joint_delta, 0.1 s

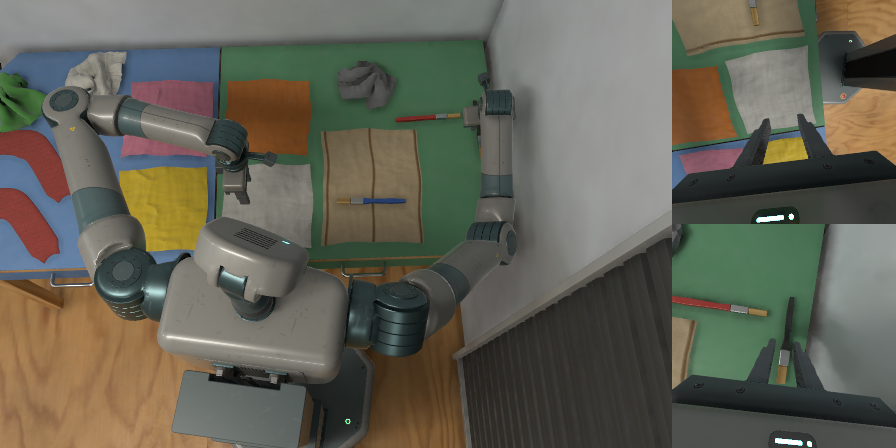R joints 40 33 -19 74 34 -87 -6, 747 -463 881, 32 -6 -94, 19 -97 12, 32. L joints 80 38 -88 137 81 -92 16, 410 137 1013, 0 0 -100, -99 -13 0, 50. Torso joints 806. Base. Camera -131 -153 2357, 34 4 -94, 13 -99 1

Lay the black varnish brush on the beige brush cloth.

R514488494441495537477499 B500500500
